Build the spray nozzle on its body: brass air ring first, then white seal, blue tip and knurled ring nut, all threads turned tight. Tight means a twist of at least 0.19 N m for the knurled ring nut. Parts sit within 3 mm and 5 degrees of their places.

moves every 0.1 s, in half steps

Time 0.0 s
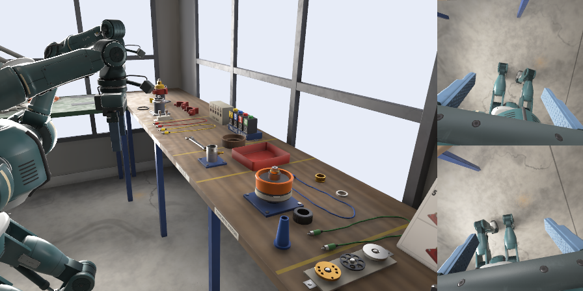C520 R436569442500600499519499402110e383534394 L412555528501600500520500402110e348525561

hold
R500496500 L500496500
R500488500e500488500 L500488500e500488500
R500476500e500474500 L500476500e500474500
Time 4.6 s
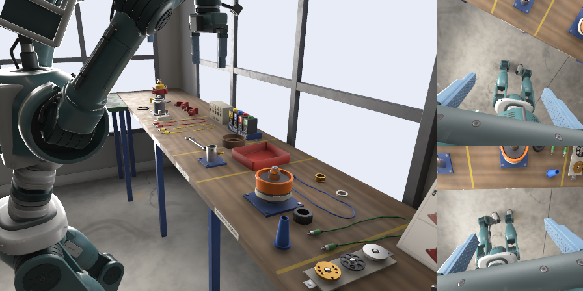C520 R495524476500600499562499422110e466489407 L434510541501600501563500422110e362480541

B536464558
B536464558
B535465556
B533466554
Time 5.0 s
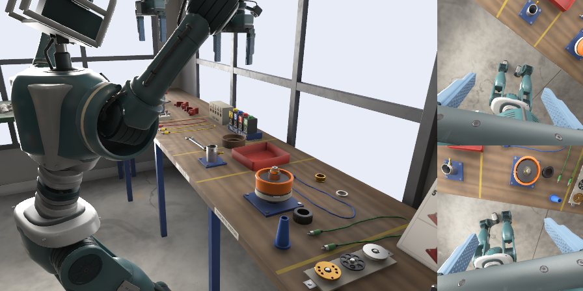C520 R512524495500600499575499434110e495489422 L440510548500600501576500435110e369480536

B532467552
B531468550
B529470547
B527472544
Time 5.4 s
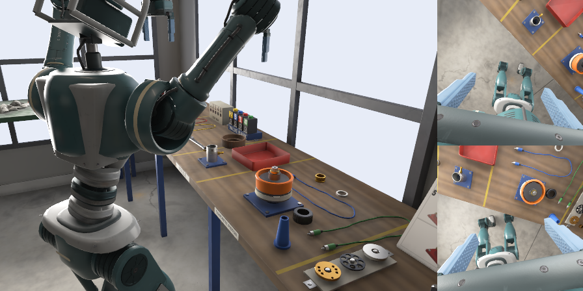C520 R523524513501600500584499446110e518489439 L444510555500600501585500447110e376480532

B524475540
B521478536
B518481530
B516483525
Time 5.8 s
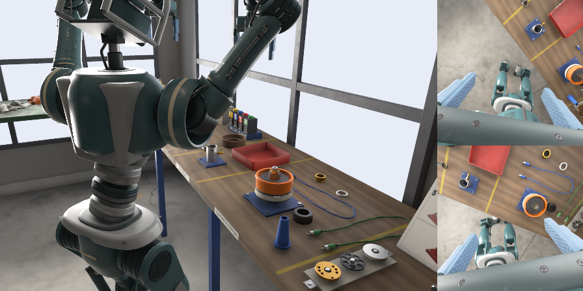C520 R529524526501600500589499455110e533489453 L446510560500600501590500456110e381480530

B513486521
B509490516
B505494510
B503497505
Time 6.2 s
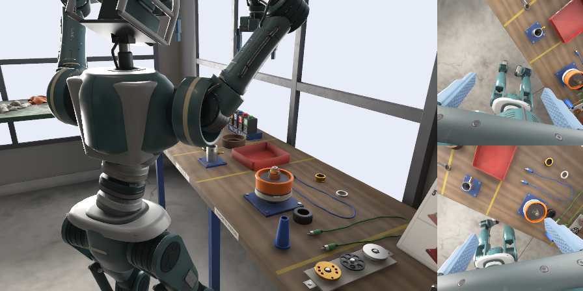C520 R531524532501600500591499459110e539489460 L447511562500600501591500459110e384480529

hold
hold
hold
R515520499500504500460e523518501
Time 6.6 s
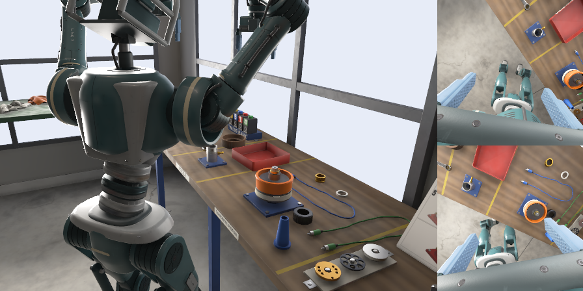C520 R531524532501600500591499459110e540489461 L447510562500600501592500460110e384480529

R534544501500510500460e544540502
R550564502500514500460e551548498
R558576503500516500462e545544492
R561580502500516500500
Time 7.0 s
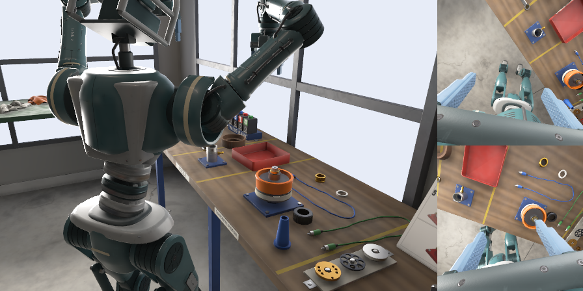C520 R541537532501600500587499451082e549498460 L447510562500600501592500460110e384480529

R561580502500518500500e541550493
R563580502500518500500
R563582502500518500500
R560582503500516500500e533552496
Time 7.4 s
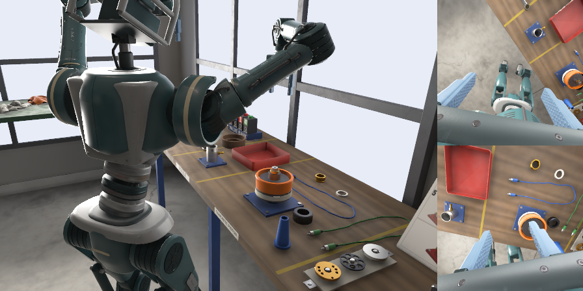C520 R556557533500600499579499438062e557508459 L447510562500600501592500460110e384480529

R560580503502516501500e530554498
R563580502502518501500e528556499
R561580502500518500500
R560582503500518500500
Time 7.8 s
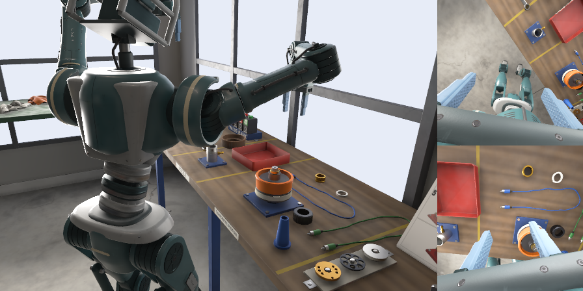C520 R569575533500600499570500428062e563520459 L447510562500600501592500460110e384480529

R560580503501516498500e516546503
R563582502501516498500e515548507
R563582502500518500500
R560580503502518501500
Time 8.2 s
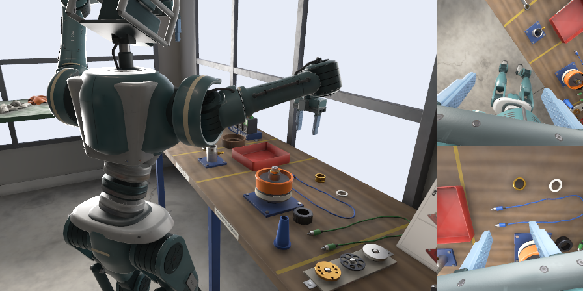C520 R583593534500600499560500420062e566530461 L447510562500600501592500460110e384480529

R558580503502518501500
R556582502501518498500
R556586504501516498500
R552586503500516500500
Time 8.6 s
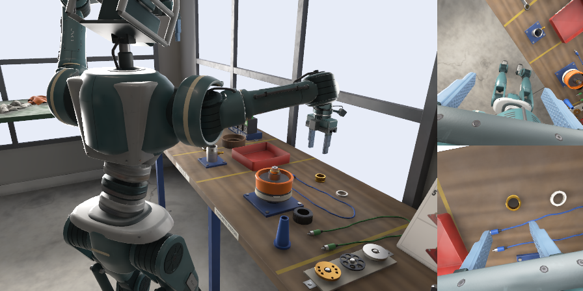C520 R595611534500600500549500413062e567538467 L447510562500600501592500460110e384480529

R546586503500516500500
R533578503501514498500
R516562501503510499500e496526524
R506544502502506501500e494514517
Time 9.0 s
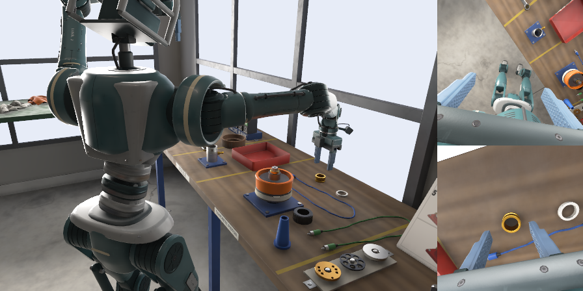C520 R601627534500600500541500409062e565547473 L447510562500600501592500460110e384480529

R502532501e497516509
R499516502
R500504500
R500498500
hold
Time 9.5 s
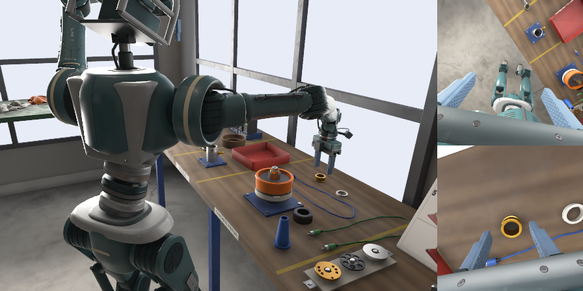C520 R601630534500600500540500408062e565549475 L447510562500600501592500460110e384480529

R500502500
R495518496499500497500
R489532494497500497500
R491532495
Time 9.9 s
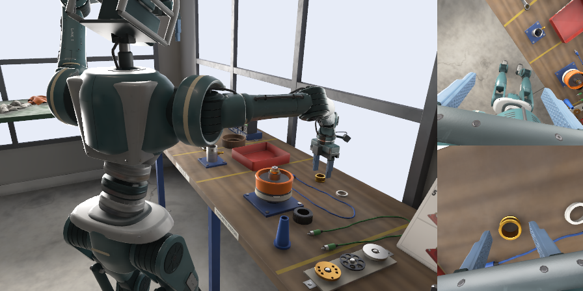C520 R600634534501600499540499408062e565550475 L447510562500600501592500460110e384480529

R496524499
R500514500
R502504501
hold
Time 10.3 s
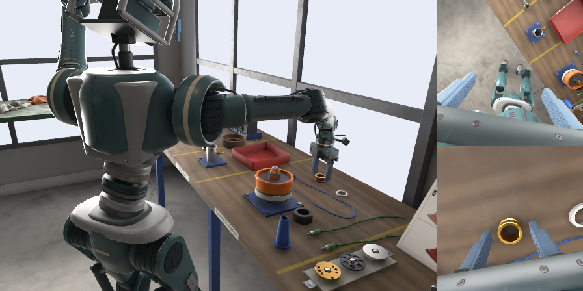C520 R600637534501600499540498408062e565552475 L447510562500600501592500460110e384480529

hold
R498500499500500500473
hold
hold
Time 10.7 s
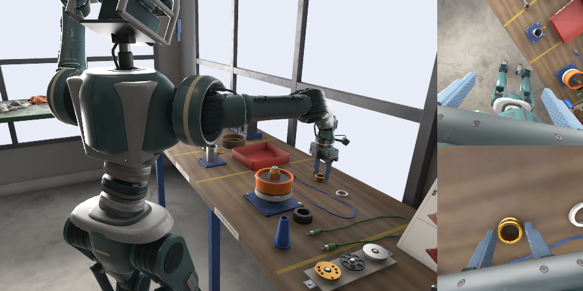C520 R600637534501600499540498408044e565551475 L447510562500600501592500460110e384480529

hold
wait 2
R502496501500500500495
R500472500500498500500
R492442504500492500500
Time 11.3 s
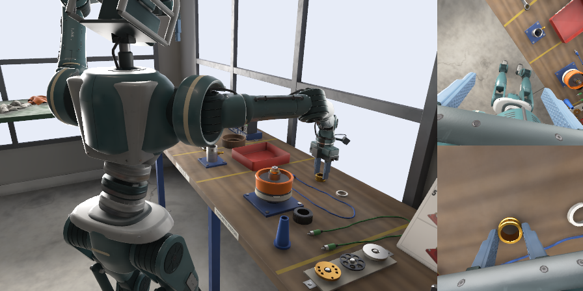C520 R600635534501600499541498409039e565550474 L447510562500600501592500460110e384480529

R475420511500486500500
R451414519500480500500
R429428529500478500500
R414446536500476500500e494462504
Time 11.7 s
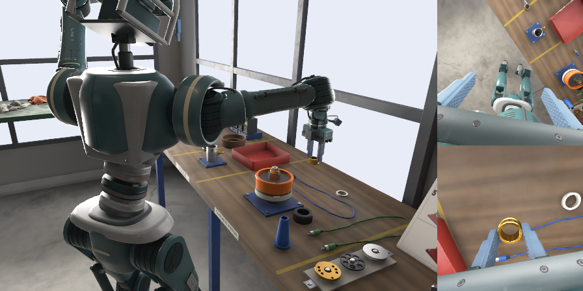C520 R590618538502600499553499415039e566541470 L447510562500600501592500460110e384480529

R404462539499476502500e490468518
R399472542499476502500
R399480542500478500500
R397484543500478500500
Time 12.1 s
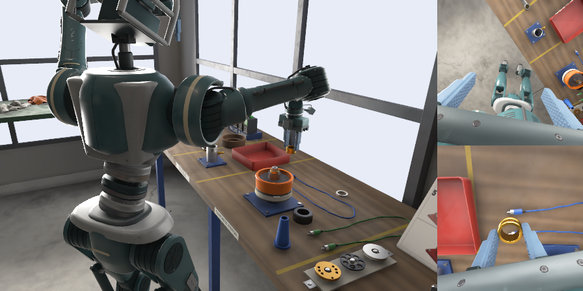C520 R569611547502600500567498426039e563535475 L447510562500600501592500460110e384480529

R399486544499478502500
R399488544499476502500e473486548
R397488543499476502500e468484550
R397486543502478501500e466486552
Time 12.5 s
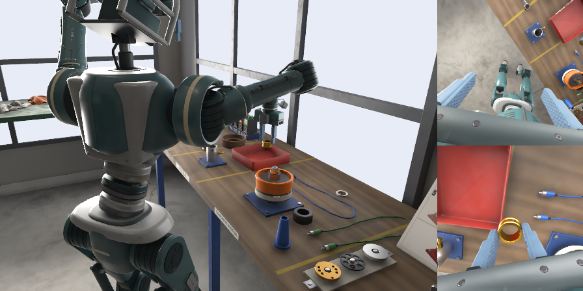C520 R546608556501600499579499439039e557532486 L447510562500600501592500460110e384480529

R399486542502478501500e463492553
R397486543499476502500e455492557
R399486542499476502500
R399486542500476500500
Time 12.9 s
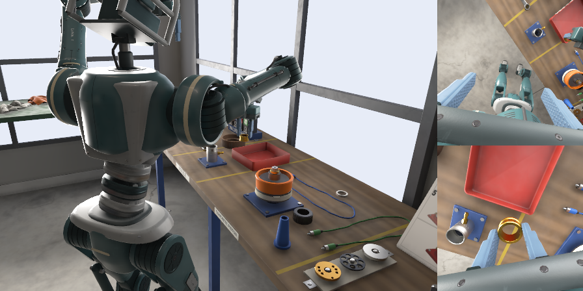C520 R524605566501600500589499454039e548531498 L447510562500600501592500460110e384480529

R399490542502478501500
R399494544502478501500
R399500542500478500500
R404510539499478502500e428512550
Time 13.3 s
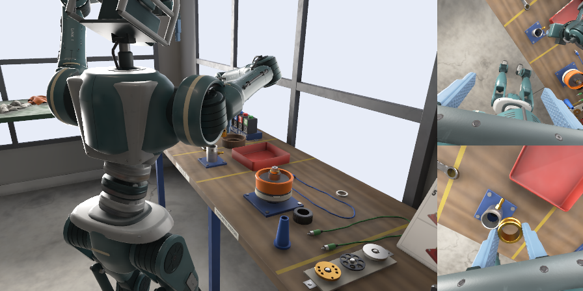C520 R502604575501600500595499469039e534532510 L447510562500600501592500460110e384480529

R424526531501480503500
R455536521502486501500
R480538510
R495532503
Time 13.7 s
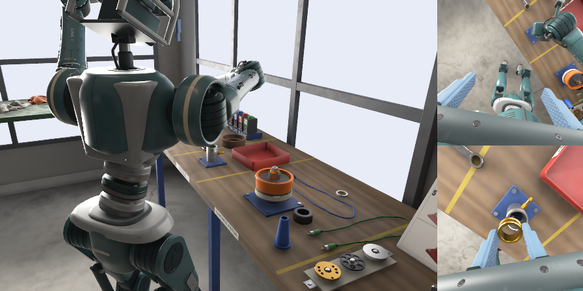C520 R490611580500600500598500480039e524537517 L447510562500600501592500460110e384480529

R500518500
hold
hold
R508504494501500498500
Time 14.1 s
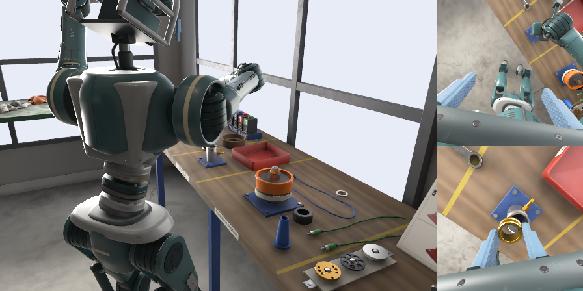C520 R490613580500600500598500480039e524538517 L447510562500600501592500460110e384480529

R517508489
R518506489501500498500
R513504494
R505502497
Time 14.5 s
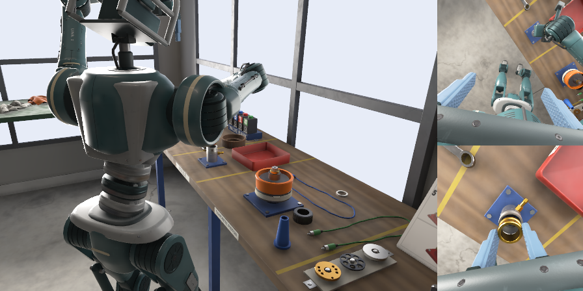C520 R493615579501600501598499480039e527538516 L447510562500600501592500460110e384480529

hold
hold
hold
R500504500
R498508499
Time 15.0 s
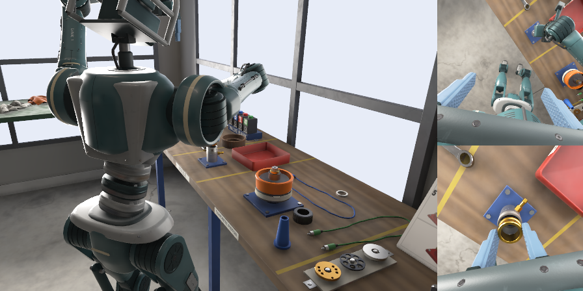C520 R493615578501600501598499480039e527538516 L447510562500600501592500460110e384480529

R498510499
R500510500498500499500
R500510500
R500510500
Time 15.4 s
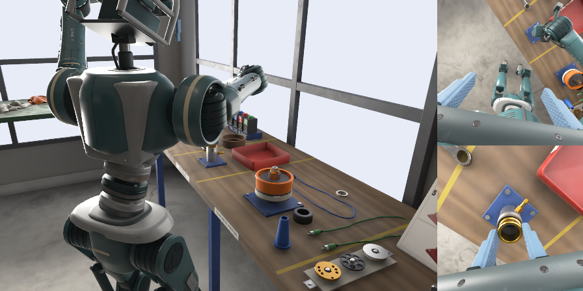C520 R493617578502600500598498480039e526540516 L447510562500600501592500460110e384480529

R500508500
R500508500
R500510500
R500510500
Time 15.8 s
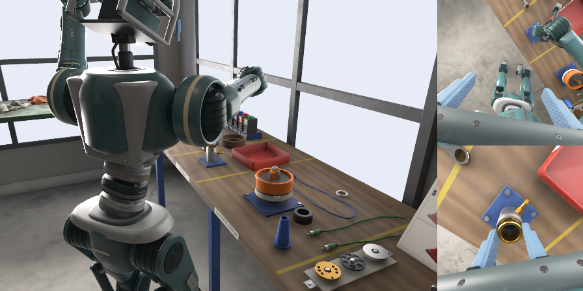C520 R493620578502600500598498480039e526541516 L447510562500600501592500460110e384480529

R500510500
R500508500
R500506500
hold
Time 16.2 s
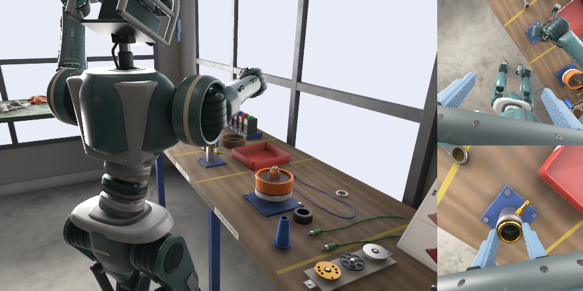C520 R493621578502600500598498480039e526542516 L447510562500600501592500460110e384480529

hold
R500500500500500500523
hold
hold
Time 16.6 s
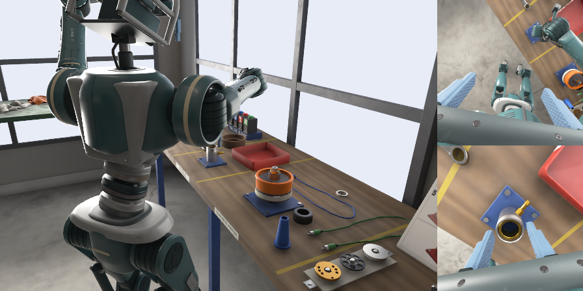C520 R493621578502600500598498480058e526542516 L447510562500600501592500460110e384480529

hold
hold
hold
R505488497500502500500
R513464492500504500500
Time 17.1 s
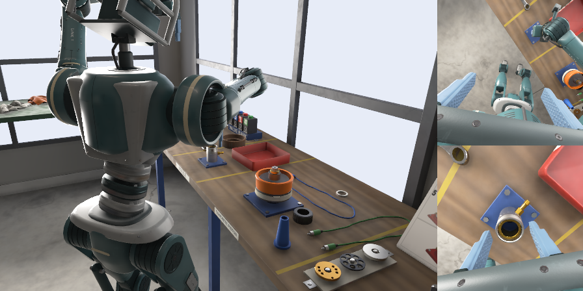C520 R493621578502600500598498480062e527541516 L447510562500600501592500460110e384480529

R537454479500510500500
R568464462500518500500
R589480450500520500500e571472446
R596490448500520500500e569476441
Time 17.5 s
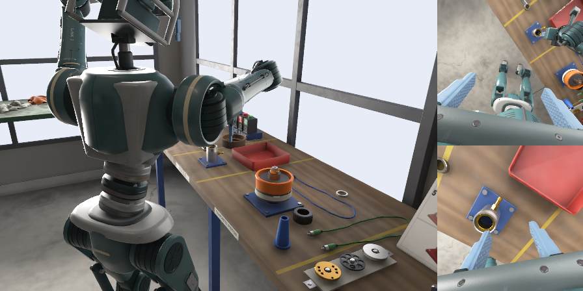C520 R507613571502600500595498469062e539535508 L447510562500600501592500460110e384480529

R596498448497520501500e562486441
R596504446497522501500
R594506447500520500500
R596506448500520500500
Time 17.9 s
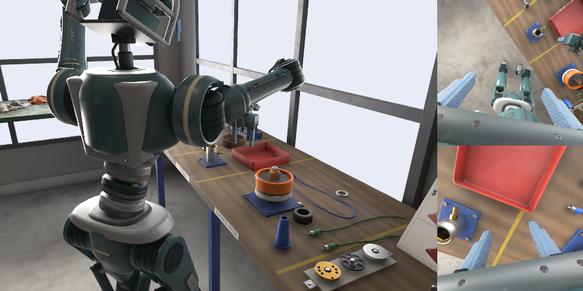C520 R528613559501600500589499454062e552533493 L447510562500600501592500460110e384480529

R594506447500520500500
R596508446498522499500
R594508447498520499500e532502437
R596508446500520500500
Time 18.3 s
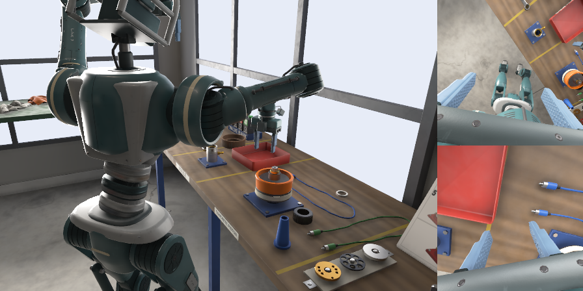C520 R548615547501600499581499441062e562534479 L447510562500600501592500460110e384480529

R596506446500520500500e530520430
R594506447500520500500e526528437
R596508448500522500500e519522443
R594508447501522498500e514512448
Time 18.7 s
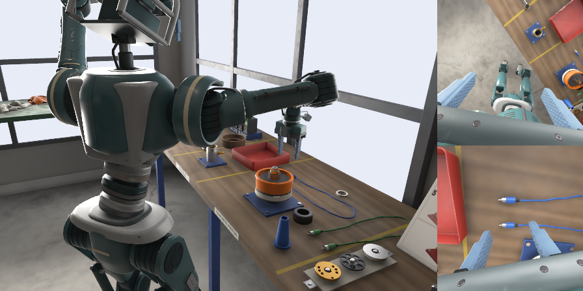C520 R569616535500600500570500429062e567539464 L447510562500600501592500460110e384480529

R596508446501520498500e510508453
R596506446500520500500
R594508447500520500500
R594514447500520500500
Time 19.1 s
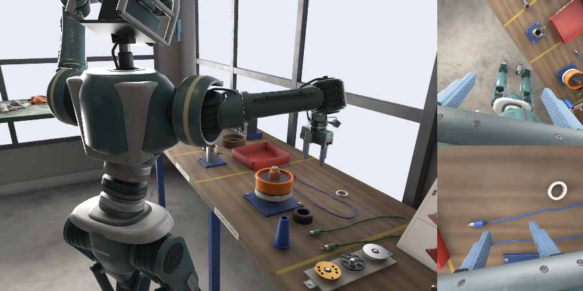C520 R590618523500600500558500419062e569541455 L447510562500600501592500460110e384480529

R593522449500522500500
R590530452500520500500
R575540460501518498500
R549550474501516498500
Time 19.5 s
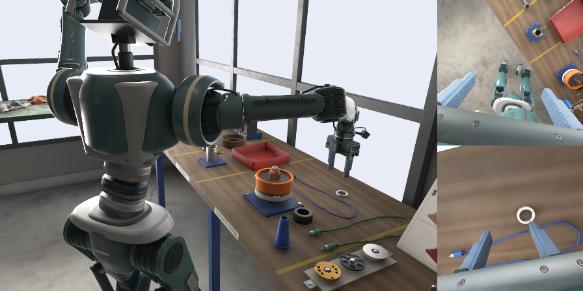C520 R609625512500600500545500411062e570546454 L447510562500600501592500460110e384480529

R523548487500510500500
R510540495
R502526501
hold
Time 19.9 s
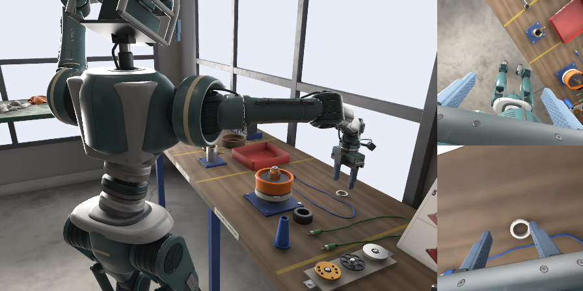C520 R613633511499600500541500409062e569550457 L447510562500600501592500460110e384480529

hold
hold
R495492484
R491490470499500497500
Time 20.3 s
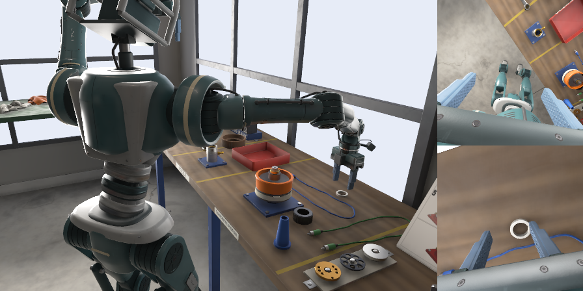C520 R612633510500600500541500409062e570550455 L447510562500600501592500460110e384480529

R493512472
R495536484
R498540493
R500528500
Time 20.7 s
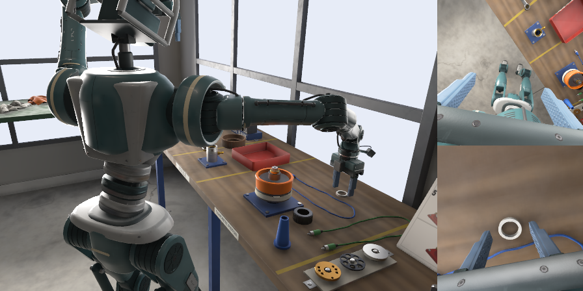C520 R611638505501600499541499409062e570551452 L447510562500600501592500460110e384480529

R500514500
hold
hold
R500500500498500499473
